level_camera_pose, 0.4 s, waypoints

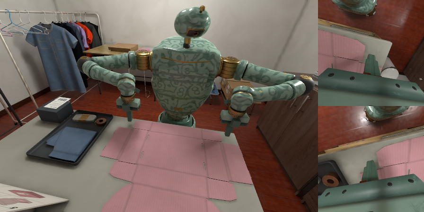R -139 482 613, 0 100 -1, 98 0 -18, 0. L 358 483 521, 0 100 0, 98 0 -18, 0. Base. Camera 1266, 2 54 84, 100 -4 0
R465620403500600499598500482000 L590621380500600500598500482000 B500500500

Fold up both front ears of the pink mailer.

R465626403 L589627380500600500598500482000
